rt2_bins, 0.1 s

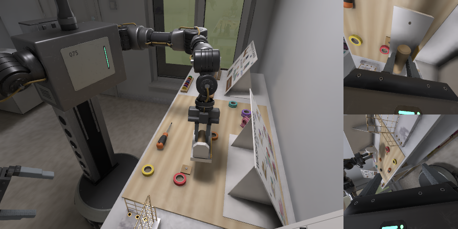R 378 -408 193, 42 65 -63, -17 -63 -76, 110. L 625 57 146, 13 -28 -95, 92 40 1, 29. Base. Camera 825 -440 641, -45 67 -59, 84 55 -2

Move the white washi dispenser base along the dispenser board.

0 128 128 128 128 128 128 0 117 140 124 127 128 141 220 128 128 128
